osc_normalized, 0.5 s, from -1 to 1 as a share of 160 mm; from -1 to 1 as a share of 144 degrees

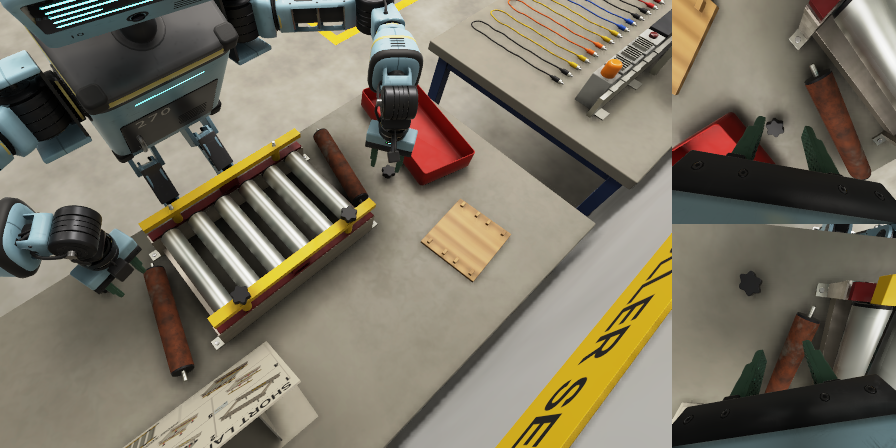R 420 -301 910, 0 -1 -100, -31 95 -1, 52. L 545 336 903, 1 1 -100, -84 -54 -1, 52. Base. Camera 922 -191 1716, -35 34 -87, 65 76 3

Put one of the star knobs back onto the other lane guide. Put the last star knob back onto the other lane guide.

[-0.455, -0.360, -0.265, 0.001, 0.001, 0.207, 0.06, -0.079, 0.223, -0.228, -0.002, -0.002, 0.125, 0.06, 0.000, 0.000, 0.000]
